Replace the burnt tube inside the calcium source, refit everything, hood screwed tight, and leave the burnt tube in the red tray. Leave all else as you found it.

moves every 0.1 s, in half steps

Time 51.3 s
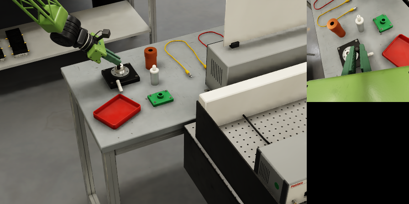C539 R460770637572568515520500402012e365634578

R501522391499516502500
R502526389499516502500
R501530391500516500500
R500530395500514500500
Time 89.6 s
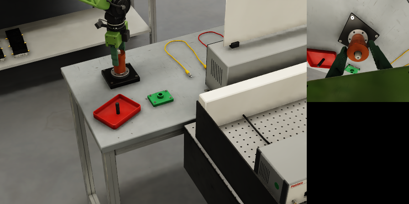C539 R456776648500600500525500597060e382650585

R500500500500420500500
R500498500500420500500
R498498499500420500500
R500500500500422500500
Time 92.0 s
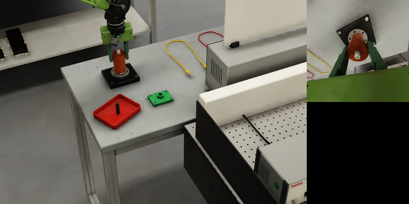C539 R456775648500600500401500484049e382650585

R500500500500580500500
R500500500500580500500
R500500500500578500500
R500500500500578500500
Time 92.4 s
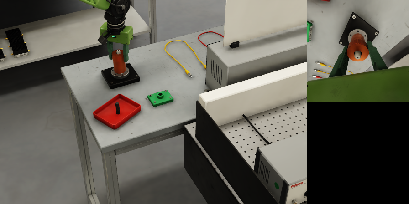C539 R456775648500600500406500534049e382650585

R500500500500580500500
R500500500500580500500
R500500500499580502500
R500500500499580502500
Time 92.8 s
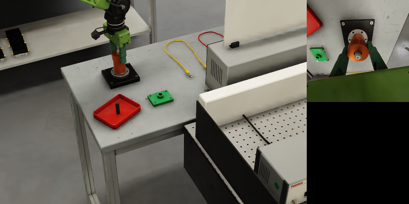C539 R456776648500600500447500585049e382650585

R500500500500578500500
R500500500500578500500
R500500500500580500500
R500500500500580500500
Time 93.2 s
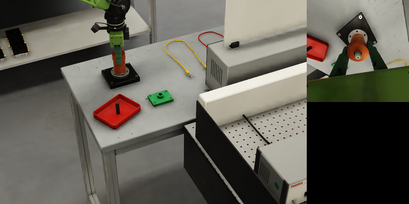C539 R456776648500600500503500600049e382650585

R500500500500580500500
R500500500500580500500
R500500500500578500500
R500500500499578502500
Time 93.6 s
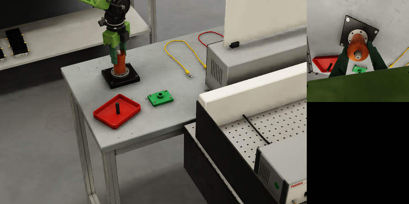C539 R456776648500600500552500586049e382650585

R500500500499580502500
R500500500499580502500
R500500500499580502500
R500500500499578502500
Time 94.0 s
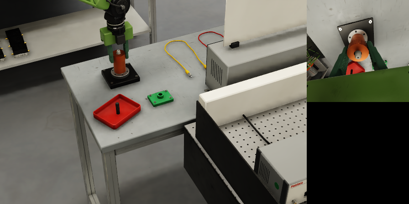C539 R456776648500600500593500536049e382650585

R500500500499578502500
R500500500499580502500
R500500500499580502500
R500500500499580502500
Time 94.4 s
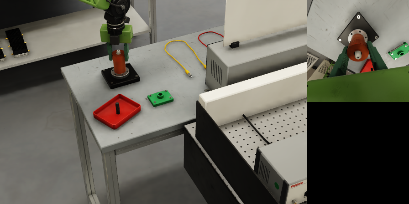C539 R456776648500600500598500478049e382650585

R500500500500576500500
R500500500502564501500
R500500500502548501500
R500500500500526500500
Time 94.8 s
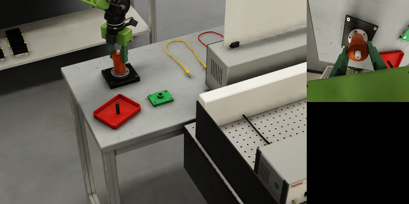C539 R456776648500600500580500440049e382650585

hold
hold
R500500500502496501510
R500500500502490501500
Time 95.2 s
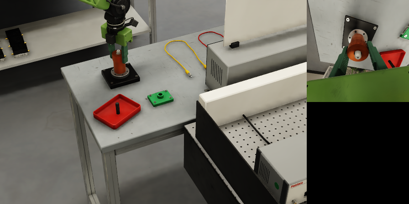C539 R456776648500600500580500440049e382650585

R500500500500474500500
R500500500500458500500
R500500500500442500500
R500500500500430500500
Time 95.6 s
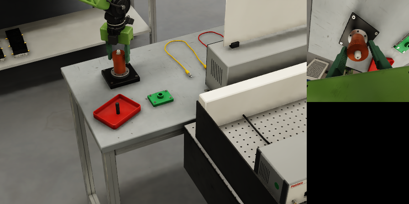C539 R456776648500600500596500471059e382650585

R498500499500422500500
R500500500500420500500
R500498500500420500500
R500500500500420500500
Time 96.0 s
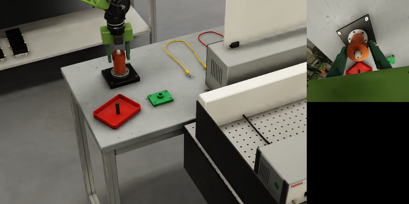C539 R456776648500600500596500529059e382650585

R500500500500422500500
R500500500500422500500
R500500500500420500500
R500500500500420500500
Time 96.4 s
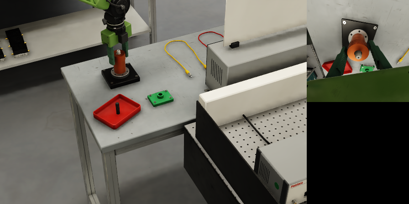C539 R456776648500600500569500573059e382650585

R500500500500422500500
R500500500500422500500
R500500500500420500500
R500500500500420500500
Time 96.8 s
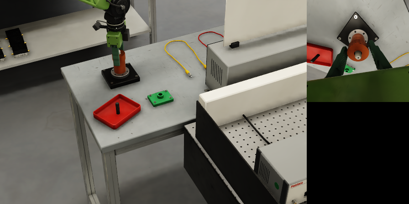C539 R456776648500600500517500599059e382650585

R500500500500420500500
R500500500500422500500
R500500500500422500500
R500500500500420500500
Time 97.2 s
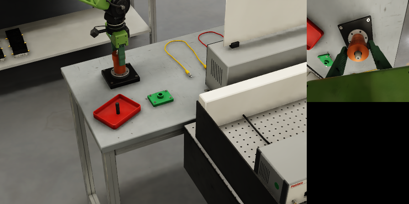C539 R456776648500600500453500588059e382650585

R500500500500420500500
R500500500500422500500
R500500500500422500500
R500500500500420500500
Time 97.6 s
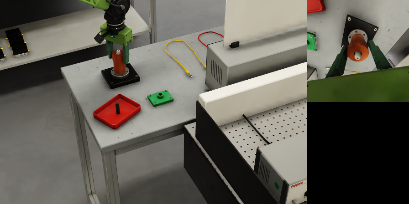C539 R456776648500600500416500554059e382650585

R500500500500420500500
R500500500500420500500
R500500500500422500500
R500500500500422500500
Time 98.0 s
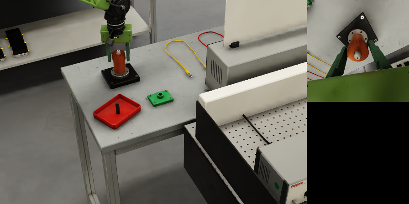C539 R456776648500600500400500491059e382650585

R500500500500420500500
R500500500500422500500
R500500500500436500500
R500500500500454500480
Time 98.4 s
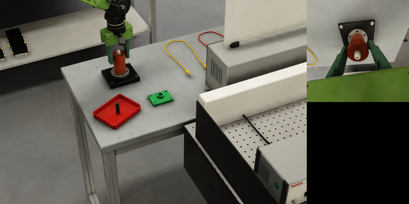C539 R456776648500600500415500447059e382650585

R500500500
R500500500500502500500
R500500500500524500500
R500500500500542500500
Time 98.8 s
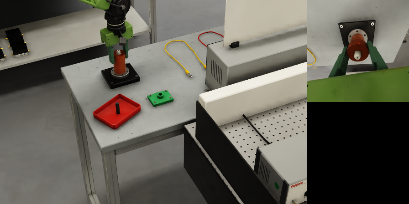C539 R456776648500600500415500448050e382650585

R500500500500560500500
R500500500500572500500
R500500500500578500500
R500500500500578500500
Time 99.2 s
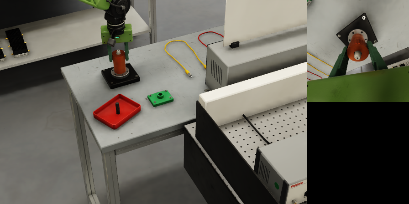C539 R456776648500600500400500498049e382650585

R500500500500580500500
R500500500500580500500
R500500500500580500500
R500500500499578502500
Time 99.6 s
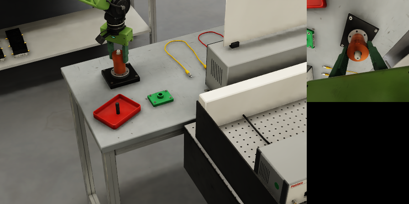C539 R456776648500600500416500554049e382650585

R500500500499578502500
R500500500499580502500
R500500500499580502500
R500500500499580502500
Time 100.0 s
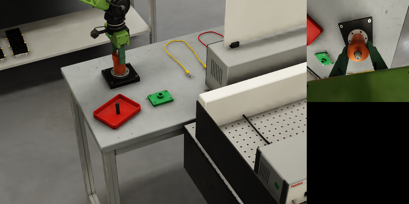C539 R456776648500600500460500592049e382650585

R500500500499580502500
R500500500499578502500
R500500500499578502500
R500500500499580502500
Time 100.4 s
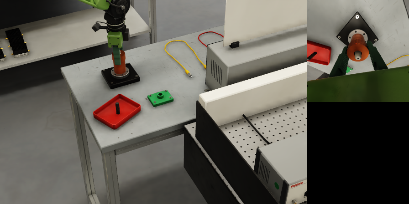C539 R456776648500600500510500600049e382650585

R500500500499580502500
R500500500499580502500
R500500500499580502500
R500500500500578503500
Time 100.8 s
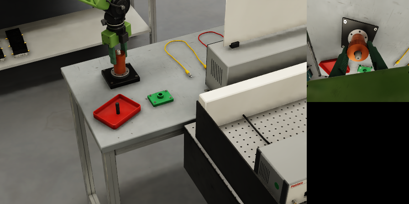C539 R456776648500600500569500572049e382650585

R500500500502578501500
R500500500500580500500
R500500500500580500500
R500500500500580500500
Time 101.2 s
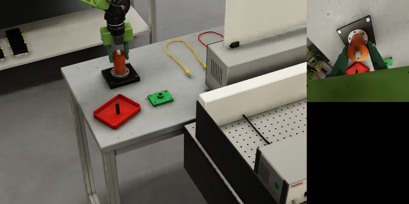C539 R456776648500600500598500522049e382650585

R500500500500580500500
R500500500500578500500
R500500500500578500500
R500500500500576500500
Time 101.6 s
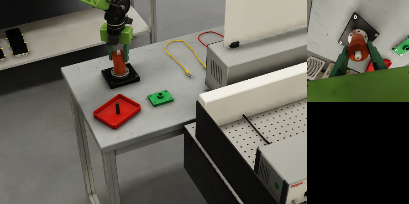C539 R456776648500600500594500465049e382650585

R500500500500564500500
R500500500502548501500
R500500500502526501500
hold
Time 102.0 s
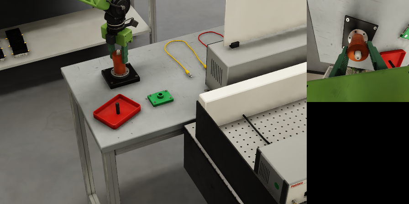C539 R456776648500600500579500439049e382650585

hold
R500498500500496500510
R500498500500490500500
R498500499502476501500
